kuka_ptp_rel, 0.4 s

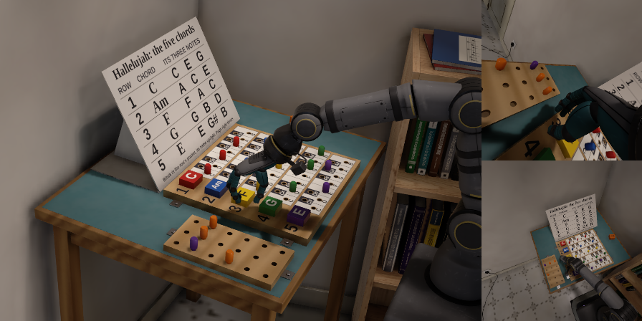R joints 6 9 21 104 2 32 -8, 514 143 72, 0 0 -100, 93 37 0, 25, tips 12 21 104, 20 58 105, 5 58 105. Torso joints 350. Base. Camera 45 1283 918, 34 -78 -52, -90 -43 7

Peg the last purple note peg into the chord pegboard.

PTP_REL {A1 -14.85, A2 12.34, A3 -3.36, A4 -16.51, A5 -14.32, A6 5.12, A7 17.96}
GRIP(25.3)
